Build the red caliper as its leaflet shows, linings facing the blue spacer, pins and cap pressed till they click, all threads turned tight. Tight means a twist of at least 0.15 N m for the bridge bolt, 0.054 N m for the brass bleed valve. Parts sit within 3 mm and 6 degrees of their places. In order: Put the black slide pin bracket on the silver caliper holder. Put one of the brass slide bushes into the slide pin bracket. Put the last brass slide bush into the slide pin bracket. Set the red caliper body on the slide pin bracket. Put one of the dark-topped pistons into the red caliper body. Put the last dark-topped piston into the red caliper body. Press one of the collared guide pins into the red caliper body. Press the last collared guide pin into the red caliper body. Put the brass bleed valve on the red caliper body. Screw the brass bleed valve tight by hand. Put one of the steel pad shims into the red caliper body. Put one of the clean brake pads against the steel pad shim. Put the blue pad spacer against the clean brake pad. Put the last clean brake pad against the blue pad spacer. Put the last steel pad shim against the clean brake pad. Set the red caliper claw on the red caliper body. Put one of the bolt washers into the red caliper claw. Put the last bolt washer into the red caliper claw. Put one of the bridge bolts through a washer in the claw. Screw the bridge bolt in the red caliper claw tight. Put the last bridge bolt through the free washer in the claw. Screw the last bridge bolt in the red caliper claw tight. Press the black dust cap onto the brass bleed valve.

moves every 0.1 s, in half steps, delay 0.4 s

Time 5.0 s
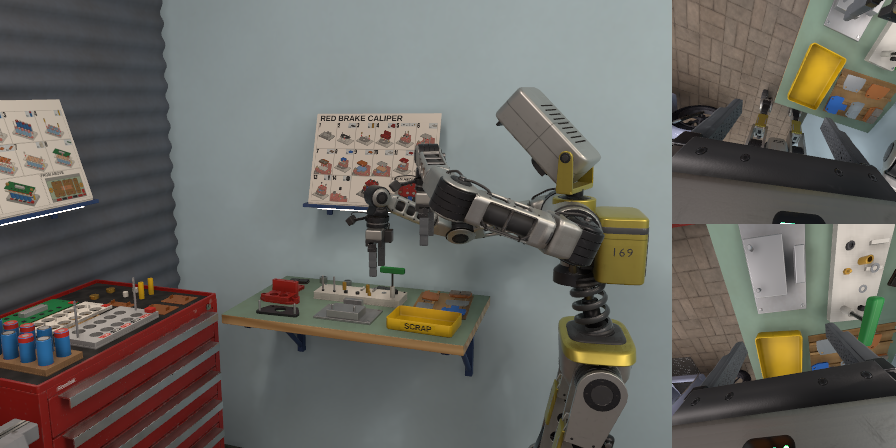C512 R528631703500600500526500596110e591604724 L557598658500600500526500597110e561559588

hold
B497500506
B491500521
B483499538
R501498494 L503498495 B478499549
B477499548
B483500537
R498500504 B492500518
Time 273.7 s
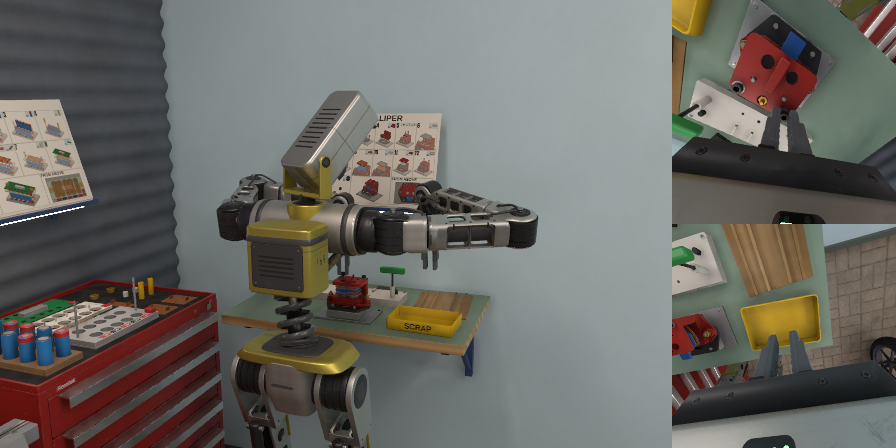C512 R564625686505599513593500463017e607584625 L503639724500600500404500526011e434577745

L503500499500618500500
L503500499501620498500e500500500
L501500498501620498500
L501500498500620500500
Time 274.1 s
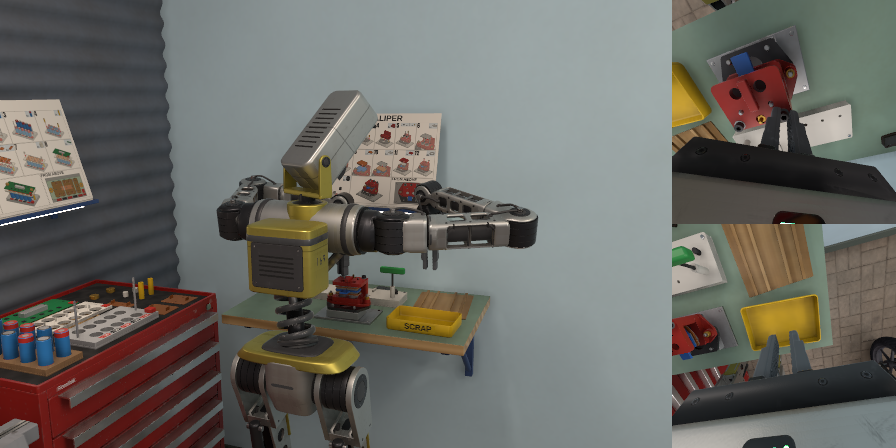C512 R564625686505599513593500463017e607584624 L503639725500600500459500591011e434578745

L501500498500620500500
L501500498500618500500
L499500497500618500500
L500500496500620500500
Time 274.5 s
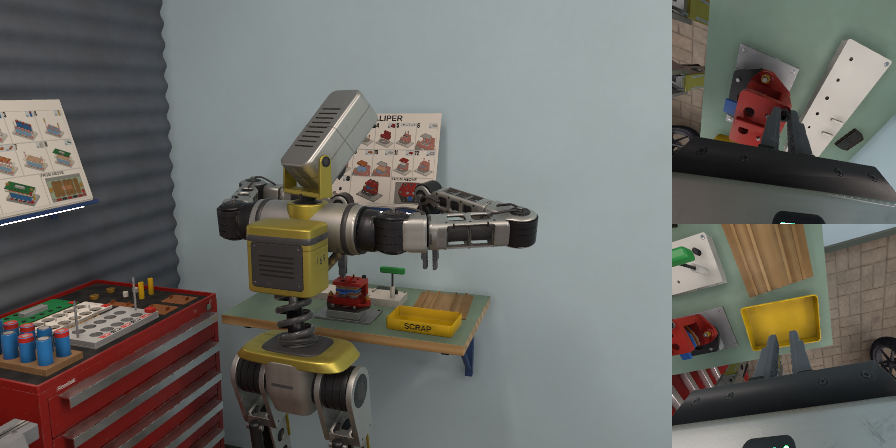C512 R564625686505599513593500463017e607583624 L503639725500600500543499590011e434579745

L499500497499620502500e500498500
L499500497499620502500
L499500497499618502500
L499500497499618502500
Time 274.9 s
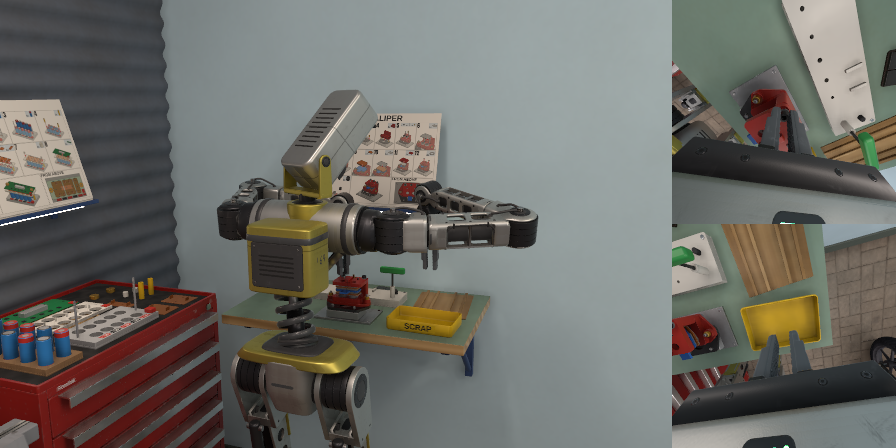C512 R564625686505599513593500463017e607583624 L503639725501600500593499536011e434580745

L499500497499620502500
L498500499500620500500
L498500499500620500500e500500500
L498500499500610500500
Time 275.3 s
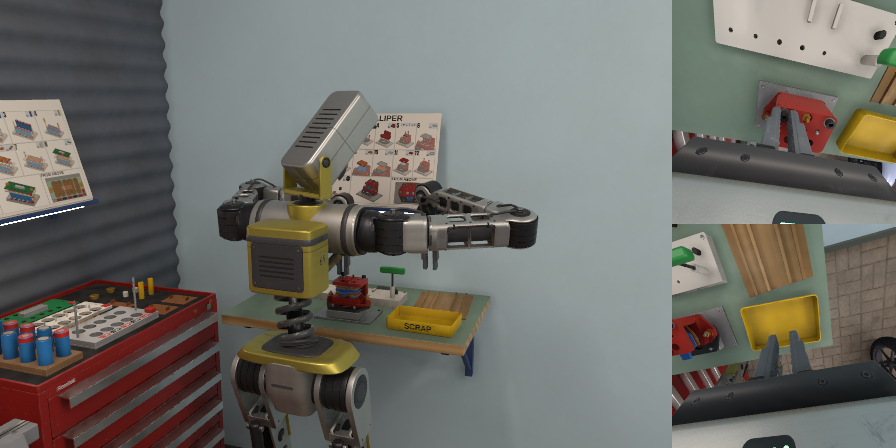C512 R564625686505599513593500463017e607584624 L503639725500600500582500442011e434581745

L498500499499570502500
hold
L500500500500504500500
hold
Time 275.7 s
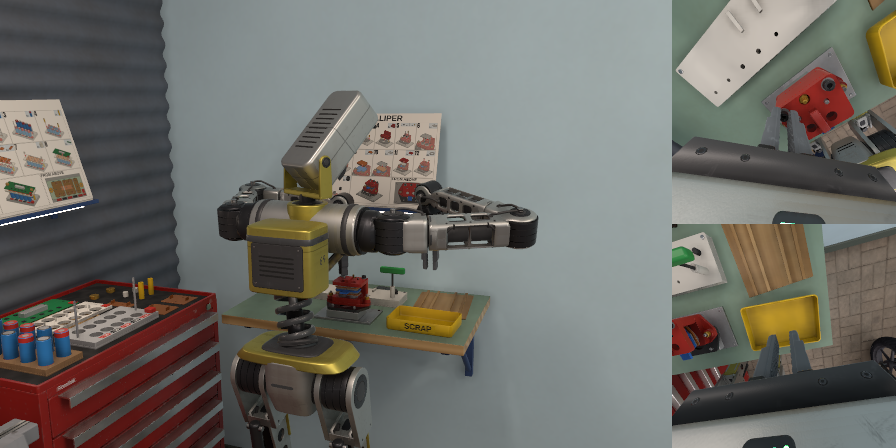C512 R564625686505599513593500463017e607583624 L503639724500600500508500400011e434582745

L500500500500500500510
L498500499500500500505
hold
hold
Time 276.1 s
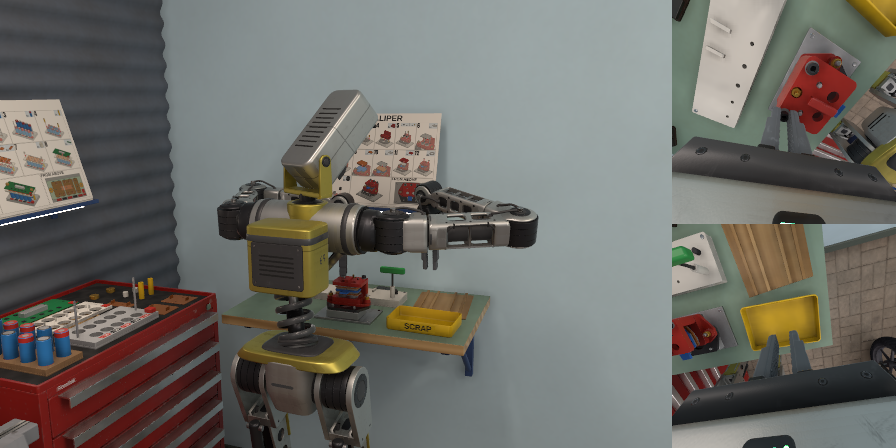C512 R564625686505599513593500463017e607583624 L503639724500600500487500401011e434582745

L501500503500492500500
L502500501500454500500
L500498500500414500500
L500496500500392500500
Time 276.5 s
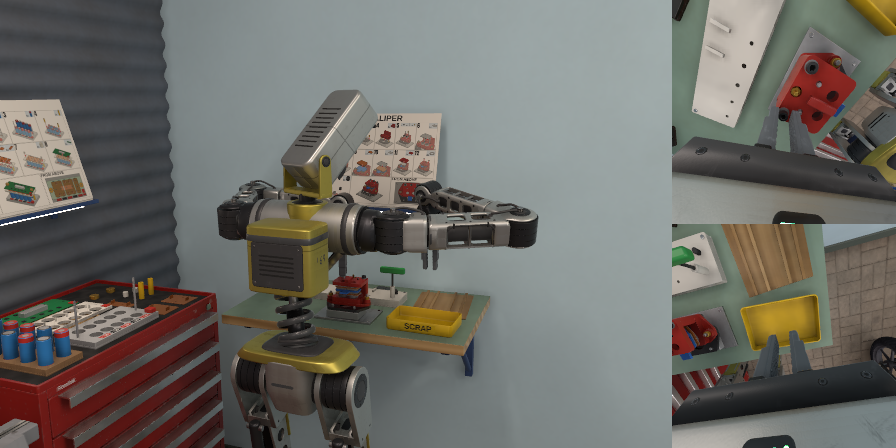C512 R564625686505599513593500463017e607583624 L503639724500600500487500401016e434582745

L500496500500388500500e500492500
L500498500500388500500
L500500500500388500500
L500502500500388500500e498492499
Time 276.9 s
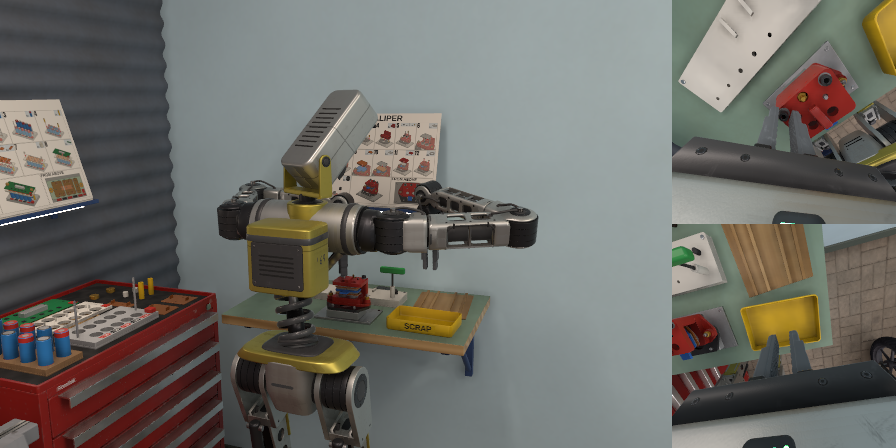C512 R564625686505599513593500463017e607583624 L503639724500600500539500408016e434582745

L500500500500388500500
L500498500500388500500
L500498500498388499500
L500502500500386500500
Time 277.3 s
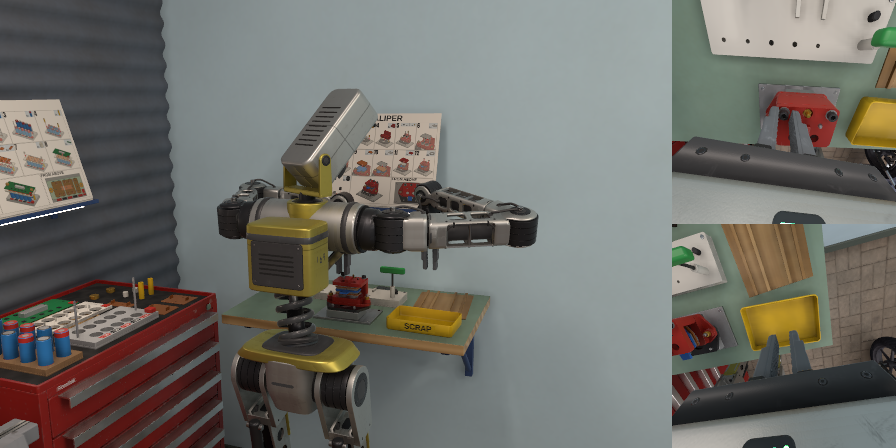C512 R564625686505599513593500463017e607584624 L503639724500600500594500466016e434580745

L500502500500386500500
L500500500500388500500
L500500500500388500500e500492500
L500500500500388500500
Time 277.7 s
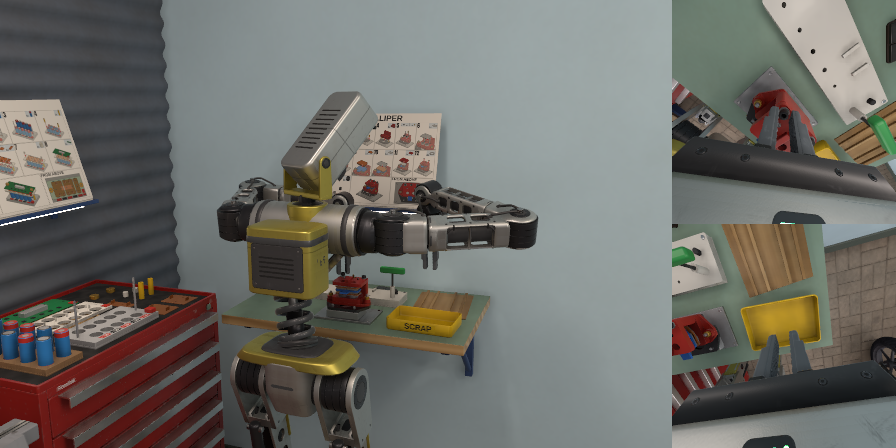C512 R564625686505599513593500463017e607584625 L503639724500600500593500536016e434580745

L500500500500388500500
L500502500500388500500
L500500500500388500500
L500500500500388500500e501486498
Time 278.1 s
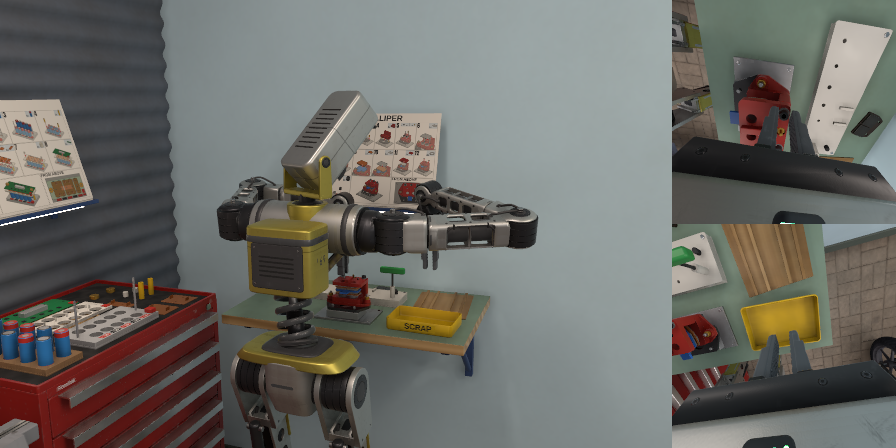C512 R564625686505599513593500463017e607583624 L503639725500600500527500596016e434578745

L500502500500394500500
L500502500502426501500
L500500500500462500484
L500500500500486500500
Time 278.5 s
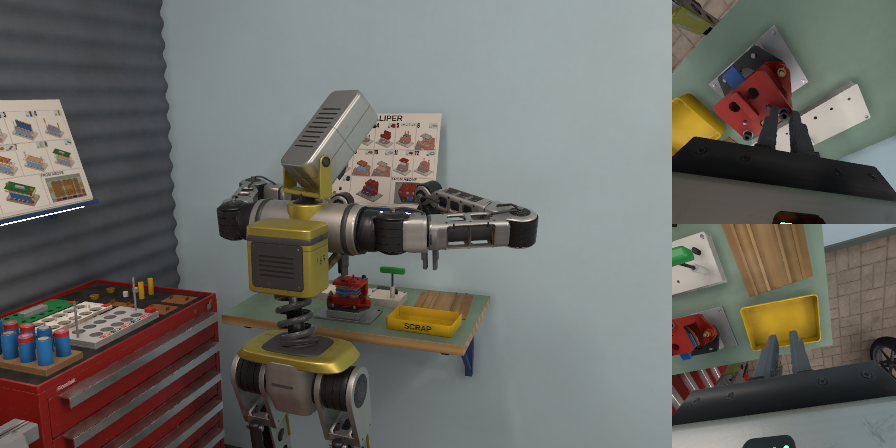C512 R564625686505599513593500463017e607584624 L503639724500600500448500585016e434577745

hold
hold
L500500500500508500500
L500500500500546500500
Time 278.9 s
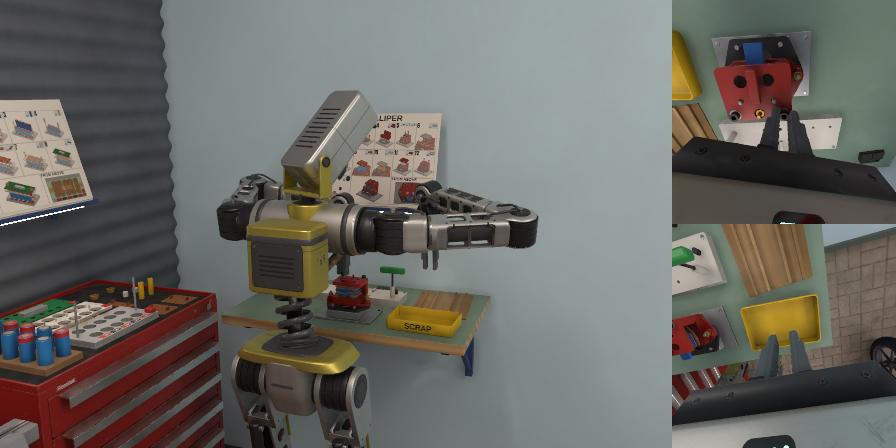C512 R564625686505599513593500463017e607584624 L503639725500600500421500561011e434576745

L500500500500588500500
L500500500500610500500
L500500500500614500500
L500500500500614500500
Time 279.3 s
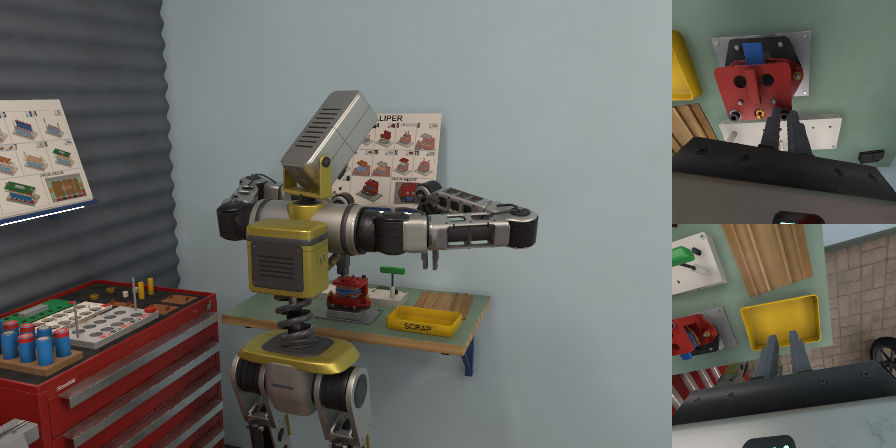C512 R564625686505599513593500463017e607584624 L503639725500600500424500565011e434576745

L500500500500614500500
L500500500500614500500e500500500
L500500500500614500500
L500500500500614500500
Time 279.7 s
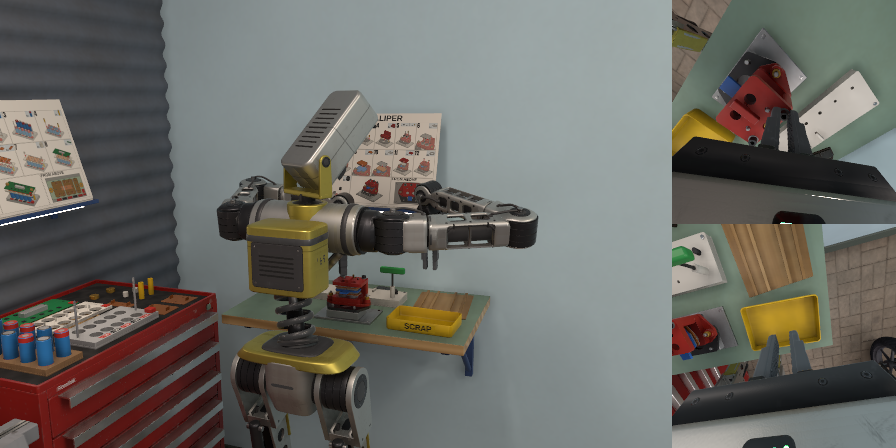C512 R564625686505599513593500463017e607584624 L503639724500600500504500600011e434579745

L500500500500614500500
L500500500500614500500
L500500500500614500500
L500500500500614500500
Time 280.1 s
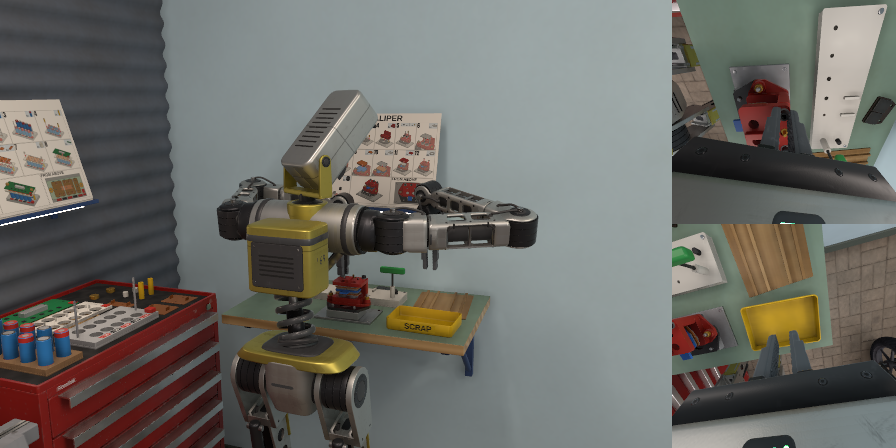C512 R564625686505599513593500463017e607583624 L503639724500600500577500564011e434579745

L500500500500614500500e503498499
L500500500500614500500
L500500500500614500500
L500500500500614500500
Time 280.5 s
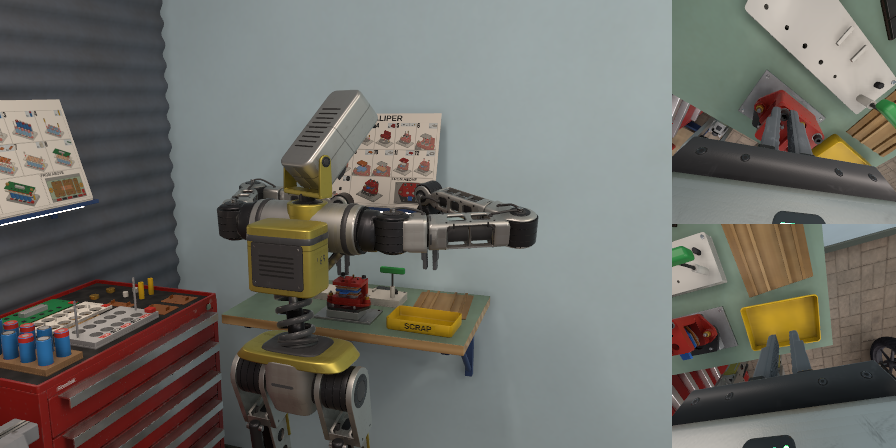C512 R564625686505599513593500463017e607583624 L503639724500600500600500497011e434581745

L500500500500614500500
L500500500500614500500
L500500500500608500500
L500500500500568500500
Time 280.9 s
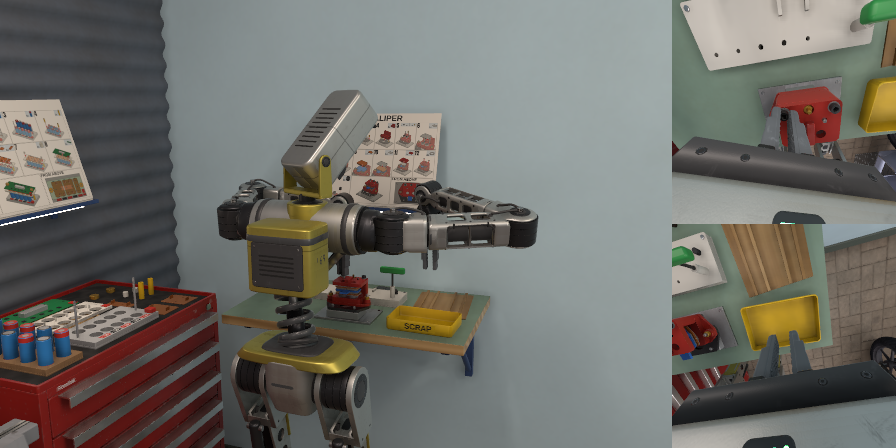C512 R564625686505599513593500463017e607583624 L503639724500600500565500424011e434581745

L500500500500526500500
hold
hold
L500500500500500500510
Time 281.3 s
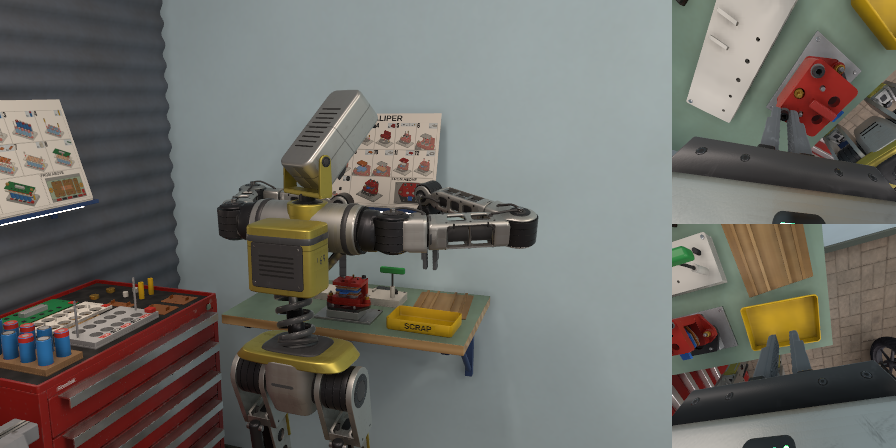C512 R564625686505599513593500463017e607583624 L503639724500600500489500401011e434582745

L500500500500500500505
hold
hold
L500500500500492500500
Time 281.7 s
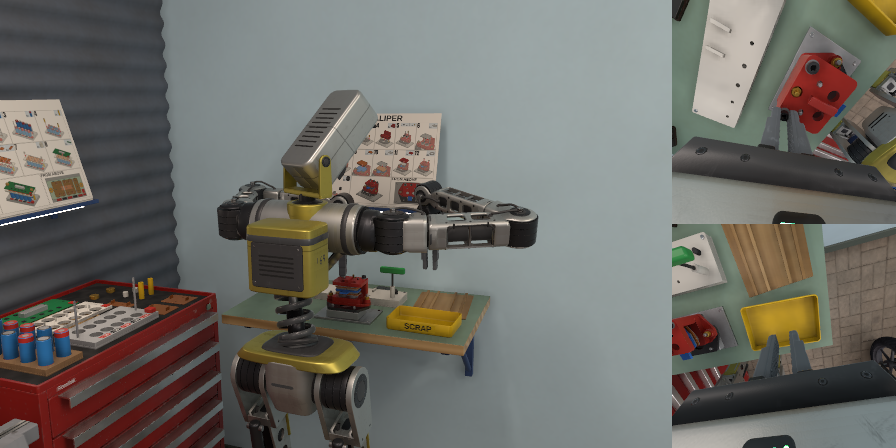C512 R564625686505599513593500463017e607583624 L503639724500600500487500401017e434582745

L500498500500454500500e505490498
L500498500500412500500
L500498500500392500500
L500498500500388500500
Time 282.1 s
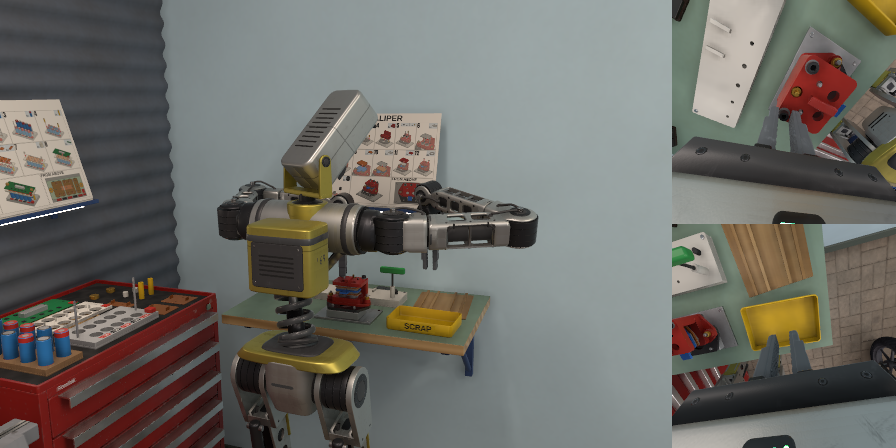C512 R564625686505599513593500463017e607583624 L503639724500600500488500401016e434582745

L500498500500388500500
L502498501500388500500e503492499
L500500500500388500500
L500500500500388500500
